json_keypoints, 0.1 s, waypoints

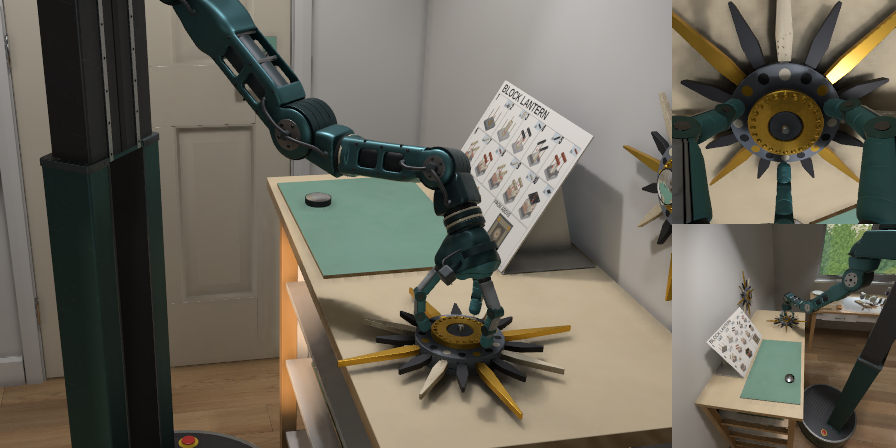R 644 -146 56, 0 0 -100, -82 57 0, 99, tips 0 -56 152, 49 28 152, -52 30 152. Base. Camera 929 -1386 742, -35 86 -39, 92 38 2
{"arm": {"points": [644.1, -145.9, 176.4, 692.4, -179.7, 56.2, 594.7, -112.2, 56.6], "thumb": [0.0, -56.3, 152.5], "index": [48.8, 28.2, 152.3], "middle": [-52.3, 30.2, 152.2]}, "base": [0.0, 0.0, 0.000]}

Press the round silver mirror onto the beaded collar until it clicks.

{"arm": {"points": [644.6, -139.8, 196.3, 692.1, -173.2, 76.1, 595.8, -106.7, 76.5], "thumb": [0.0, -56.6, 152.5], "index": [48.9, 28.1, 152.3], "middle": [-50.1, 29.1, 152.2]}}
